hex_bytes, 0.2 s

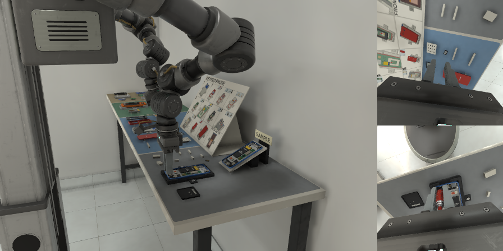R -66 388 813, 1 100 0, -29 0 96, 15. L -95 298 1141, 32 94 15, -90 35 -26, 22. Base. Camera 430, 0 29 96, 100 0 0

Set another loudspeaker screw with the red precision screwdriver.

7F380580A7FE8016AAFF0800800800800800800CC7800800800
